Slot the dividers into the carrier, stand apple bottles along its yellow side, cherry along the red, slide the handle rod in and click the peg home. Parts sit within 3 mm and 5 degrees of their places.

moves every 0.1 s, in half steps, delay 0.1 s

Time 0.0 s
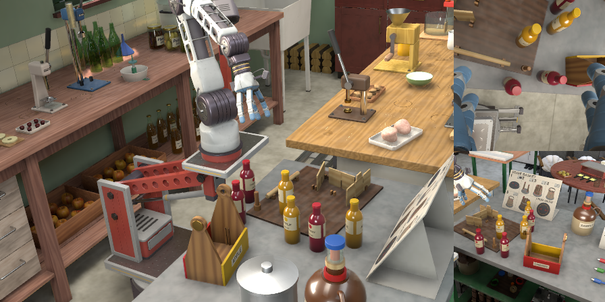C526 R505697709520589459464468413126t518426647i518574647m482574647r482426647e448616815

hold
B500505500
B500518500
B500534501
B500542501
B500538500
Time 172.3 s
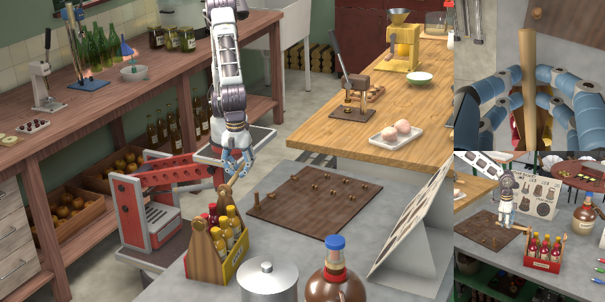C526 R487727667499600501593501462011t519486646i518513646m482513646r482486646e483615747

R479500446
R479500446
R479500446
R479498450
R484498458
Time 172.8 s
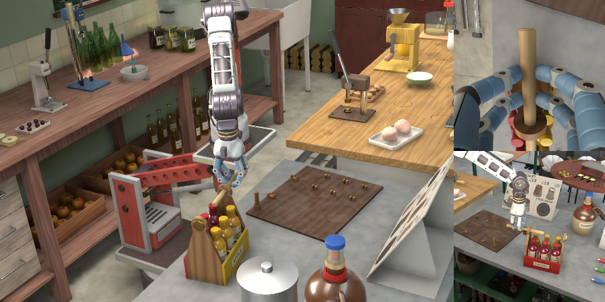C526 R482727653500600502592501462011t519486646i518513646m482513646r482486646e481620736

R491500475
hold
hold
hold
R502498501
Rt500515493i500477489m500477489r500525488
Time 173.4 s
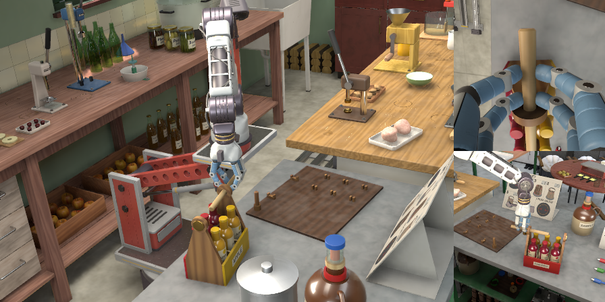C526 R480727650499600501592501462011t519486646i518513646m482513646r482486646e480622734

Rt500505498i500492497m500492497r500509497
Rt500499500i500500501m500501500r500500501
R500500500i500501500r500500499
R500496500r500500499
R500480500t500500499i500500499m500500499r500500499
R499458497t500497500i500502500m500502500r500498500
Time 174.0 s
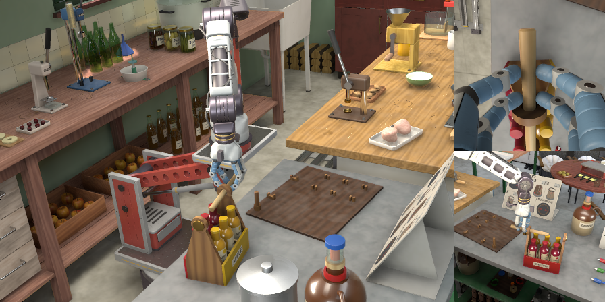C526 R481726650499600501592501462015t519484646i518515646m482515646r482484647e480621735

R495438488t500494500i500507500m500507500r500494500
R489430474t500495501
R479444450
R473468431
R472504429500498500500
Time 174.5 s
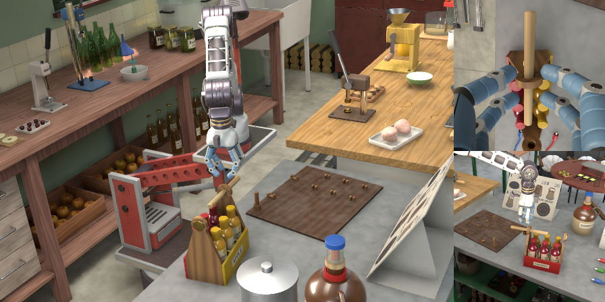C526 R478712644499600501592501462027t519479646i518521646m482521646r482479647e480621734

R474530437
R482542457
R492538477
R497522492
hold
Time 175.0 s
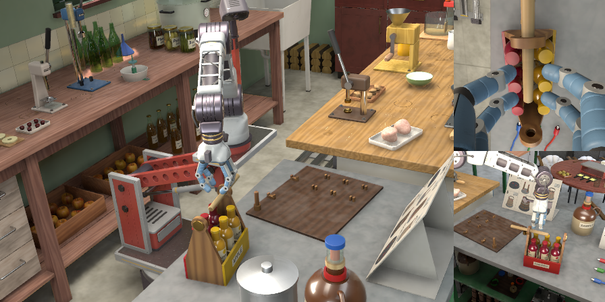C526 R473718630499600501593501463028t519478647i518522646m482522646r482478647e477631721

hold
hold
R500502500
R499512502501502498500
R498530504501504498500
R498538504500506500500t500503500i500497500m500497500r500504500
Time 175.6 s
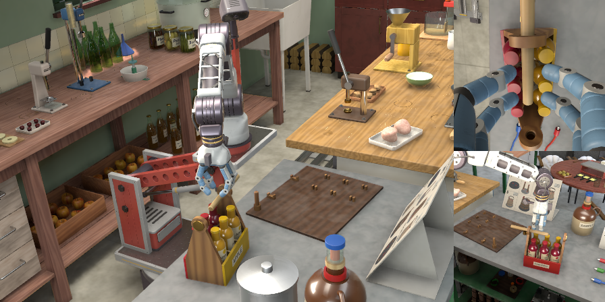C526 R472721630500600501592500462028t519478647i518522646m482522646r482478647e477632720

R499534502t500505500i500495500m500496500r500505500
R499522502t500505500r500505500
R500510500t500505500i500495500m500496500r500505500
R500502500t500505500i500495500m500496500r500505500
Rt500505500i500495500m500496500r500505500
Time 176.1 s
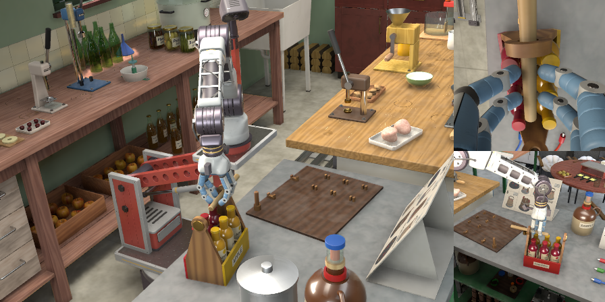C526 R472727630500600501592501460016t519485647i518516647m482517646r482485647e477633719

Rt500499500i500500499m500496500r500505500
R498498495500498500500t500505498i500493497m500494498r500507497
R497498485497496501500t500514494i500481492m500482492r500518491
R492500473t500521490i500471486m500472485r500528484
R485500460t500522488i500469483m500469483r500530482
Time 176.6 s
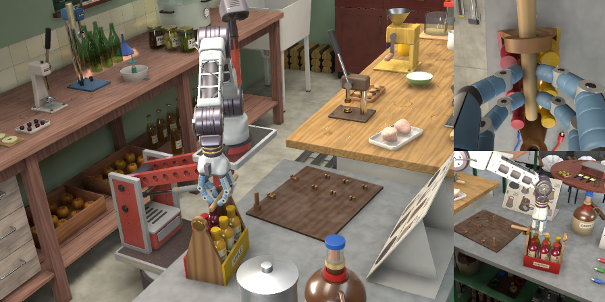C526 R471727628499600500592500461011t519487646i518514646m482515646r482488646e476634717

R480500451r500529483
R480500451t500521489
R481500454
R483500459
R488500471
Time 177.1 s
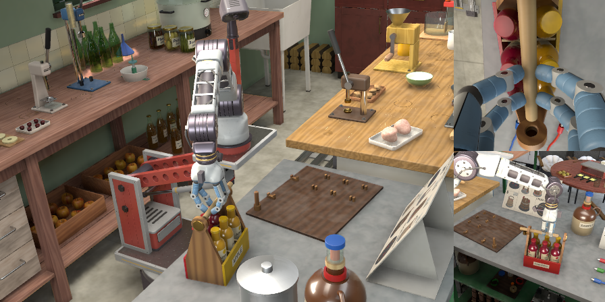C526 R466727616500600500592500461010t519488646i518514646m482514646r482489646e474645708

R496500486
hold
R500500500
hold
R498500499
R497500494
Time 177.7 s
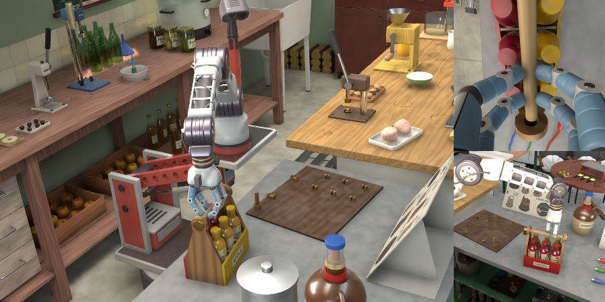C526 R465727613499600500592500461010t519488646i518514646m482514646r482489646e473647706

R496500491
R495500488
R495500488
R495500488
hold
